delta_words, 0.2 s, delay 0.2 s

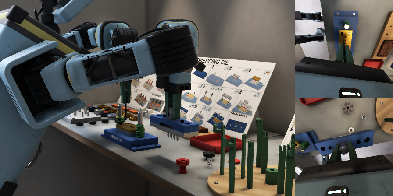R 73 242 1268, 1 100 0, 51 0 -86, 24. L -74 240 1513, 0 100 0, 95 0 32, 4. Base. Camera 384, 0 15 99, 100 0 0

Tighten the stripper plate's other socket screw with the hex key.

R left 1 up 7 tipaway 0 close 24 L right 11 up 5 near 10 ccw 44 close 4 B500500500
